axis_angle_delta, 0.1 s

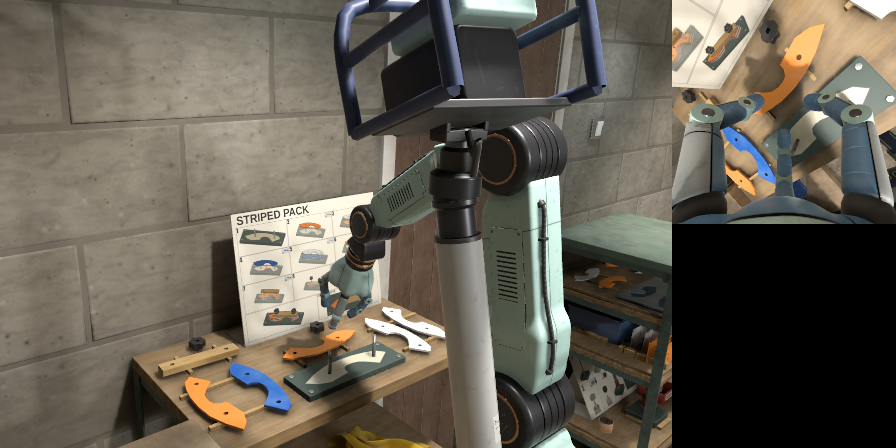R 413 -80 963, 43 -9 -90, -90 -6 -43, 51, tips 0 -33 147, 29 17 147, -29 17 147. Base. Camera -340 767 1480, 64 -72 -27, -74 -67 2

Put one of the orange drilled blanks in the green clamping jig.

position: 1.3 -0.1 -2.5; rotation: 0.18 0.98 0.05 10.1; gripper: 5.1; thumb: 0.0 -0.1 0.0; index: 0.0 0.0 0.0; middle: 0.0 0.0 0.0
